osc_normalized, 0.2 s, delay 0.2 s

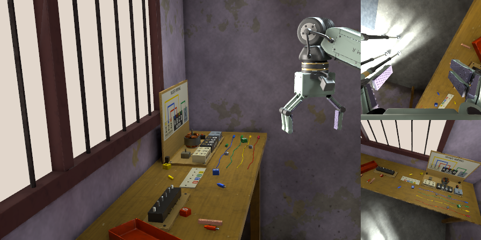R 527 86 294, 1 2 -100, 100 4 1, 120. Base. Camera 923 1072 556, -6 -98 -21, -100 7 -4

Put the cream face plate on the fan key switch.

[0.000, 0.000, 0.000, 0.000, 0.000, 0.000, -1.00, 0.039, -0.033, -0.021]
